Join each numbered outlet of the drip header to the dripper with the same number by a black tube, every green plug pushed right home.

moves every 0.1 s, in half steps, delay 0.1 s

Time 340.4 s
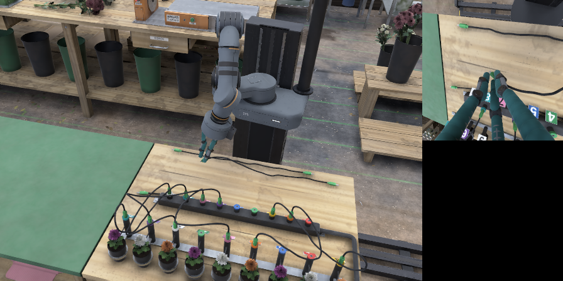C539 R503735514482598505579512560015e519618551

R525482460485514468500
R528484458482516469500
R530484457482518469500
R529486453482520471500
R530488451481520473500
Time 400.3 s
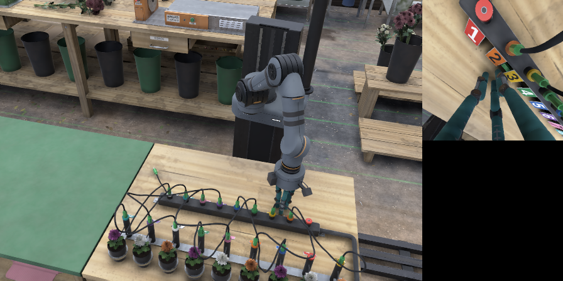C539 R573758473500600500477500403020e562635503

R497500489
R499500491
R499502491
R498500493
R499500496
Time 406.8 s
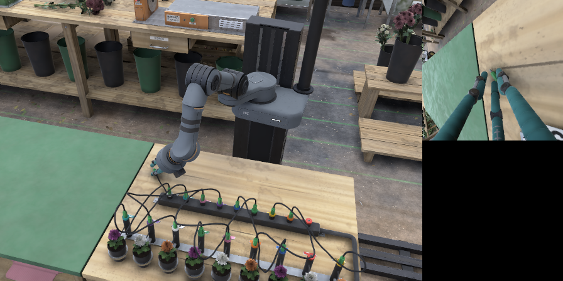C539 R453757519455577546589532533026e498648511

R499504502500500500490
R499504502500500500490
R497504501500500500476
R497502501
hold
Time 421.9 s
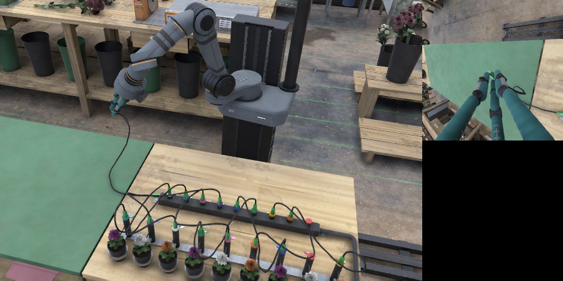C539 R418701542452584525580529553015e497616555

R597466463497508495500
R599470464497510495500
R601474464496512492500
R603480465494512492500
R604486467494512492500
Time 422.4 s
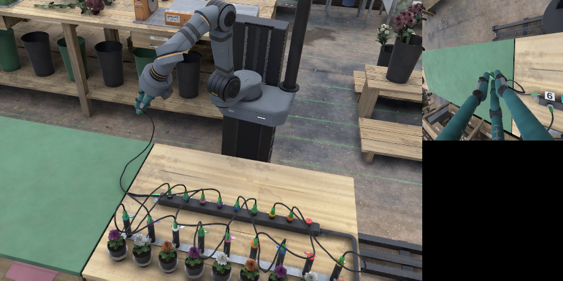C539 R444692533458587526585528545015e513613556

R608492471492512493500
R609498471492512493500e538498514
R611502474492514493500
R608508477490514491500
R610514478488514492500
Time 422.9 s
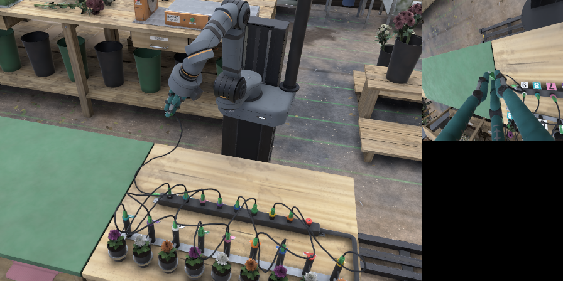C539 R472690525464590523590527533015e525612560

R609520479488516492500
R608522481490516493500
R606524483490516493500
R605524485487514494500
R605524485487514494500
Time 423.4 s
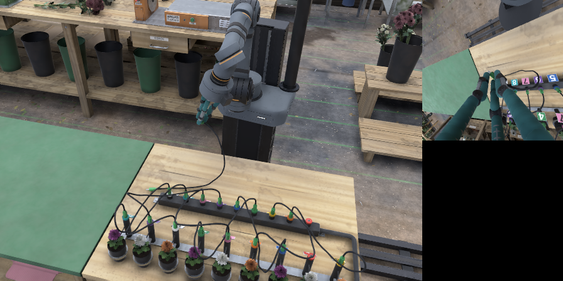C539 R501695520472594518595525517015e535613563

R606524483488516492500
R606526483488516492500
R605526485487514494500
R605524485487514494500
R605522485485516493500
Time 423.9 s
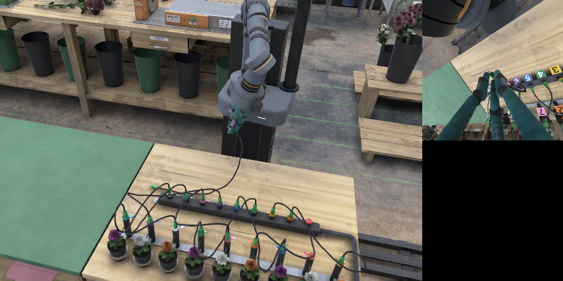C539 R529702516478597511598522501015e543613564

R603524484486516491500
R604524482488514492500
R604524482487514494500
R606524483487514494500
R605524485487516494500
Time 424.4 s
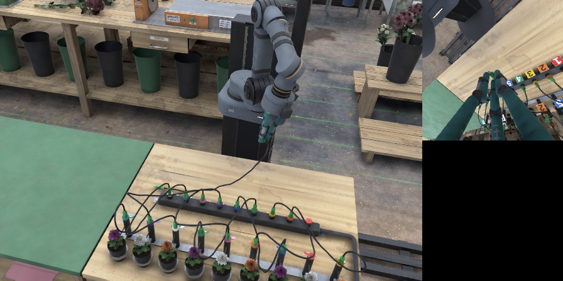C539 R558709512483599503597517485015e553613561

R604524482486516491500
R605524480486514491500
R605524480485514493500
R601524473483516495500
R593526462478518495500
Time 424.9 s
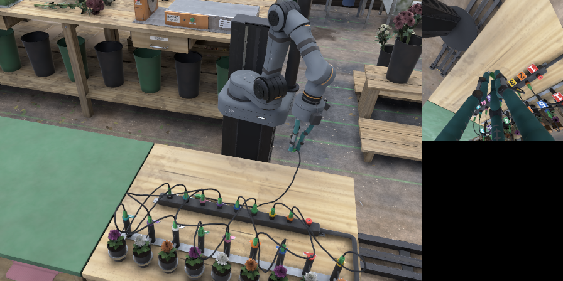C539 R586716508487599494595510470015e568613555

R578526451474520496500
R560524441469522499500
R539520435466522500500
R519518431466520502500
R504514428465518504500
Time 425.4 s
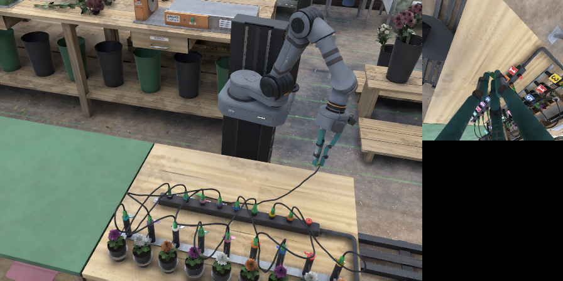C539 R605722496485595474587500450015e585616550

R492512424465518504500
R481512425467518506500
R472510422467518506500
R466508420464518508500
R464510420464518508500
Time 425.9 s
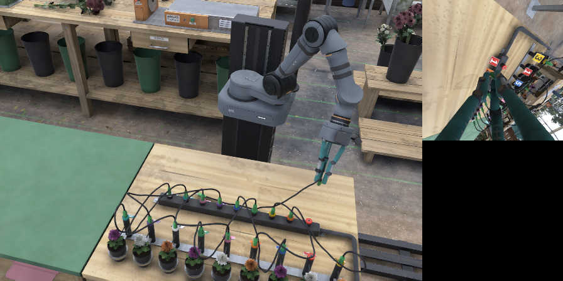C539 R602727477474584452577488437015e595621543

R467518423469516507500
R471526426473514506500
R477534440479508506500
R485536455486504504500
R491530470491502501500
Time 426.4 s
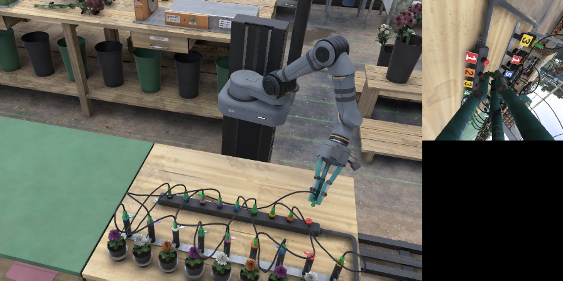C539 R595733459462568437569476432015e604632529

R491522481496502501500
R495512490
hold
hold
hold
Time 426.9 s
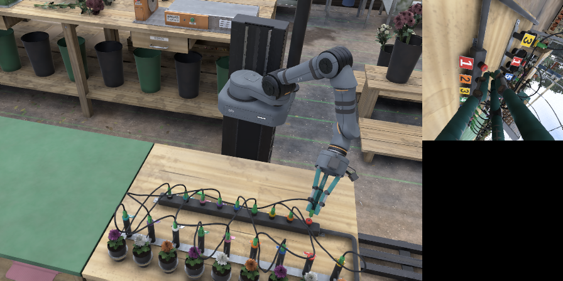C539 R593738454460565435568473432015e605638524

hold
hold
hold
hold
hold
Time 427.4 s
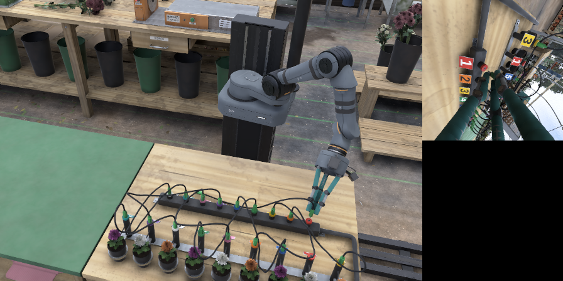C539 R593738454460565435568474432015e605638524

hold
hold
hold
hold
hold
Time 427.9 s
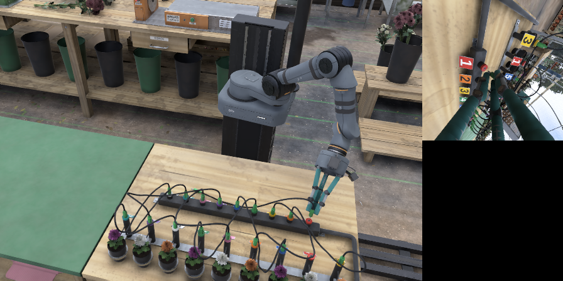C539 R593738454460565435568474432015e605638524

hold
hold
hold
hold
hold
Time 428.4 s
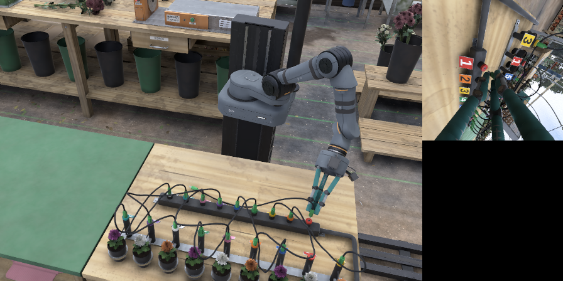C539 R593738454460565435568474432015e605638524

hold
hold
hold
hold
hold
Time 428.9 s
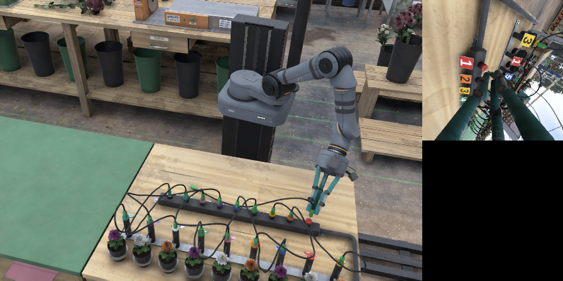C539 R593738454460565435568474432015e605638524

hold
hold
hold
hold
hold
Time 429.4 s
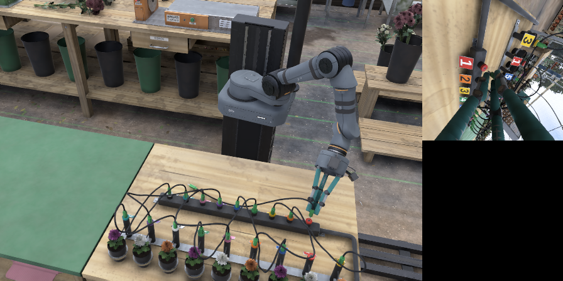C539 R593738454460565435568474432015e605638524

hold
hold
R498508499496500499500
R496516499492500498500
R496516499
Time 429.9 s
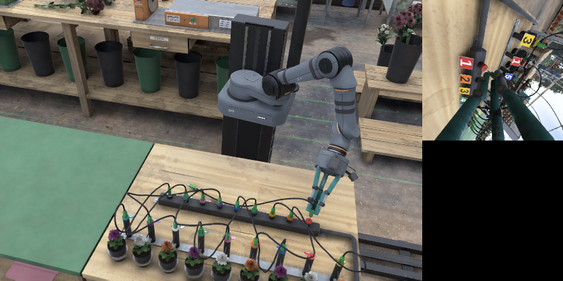C539 R593738454460564435568473432015e606638523

R498514499
R500512500
R502512501501500498500
R499514502503500499500
R499518504504500499500
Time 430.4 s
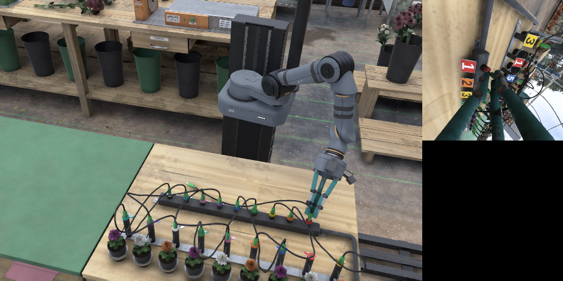C539 R593742454461563433568470433015e607641522

R499526504507500498500
R497534503509500499500
R496538505511498497500
R496544505
R494546505513500498500
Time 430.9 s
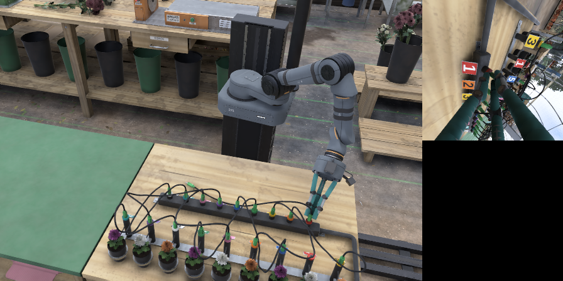C539 R593744454462563432567469433015e608643520

R494542505
R495542503515500498500
R495540503
R496528501510498501500
R496516501506498502500
